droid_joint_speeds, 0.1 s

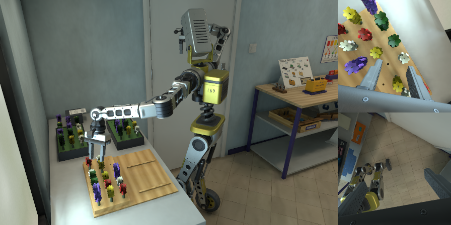R joints 10 129 17 104 -44 103 -158, 297 -358 475, 0 0 -100, 0 -100 0, 110. L joints 93 101 -101 81 76 -79 79, 272 686 166, -2 25 -97, 99 11 0, 47. Torso joints 458. Base. Camera -467 1410 839, 41 -81 -41, -89 -45 0

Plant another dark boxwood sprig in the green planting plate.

[0.00, -0.01, 0.00, 0.00, 0.00, 0.00, 0.00, 0.00, -0.07, -0.07, -0.07, -0.44, 0.14, 0.21, -0.35, 0.57, 0.000, 0.000, 0.000, 0.00]
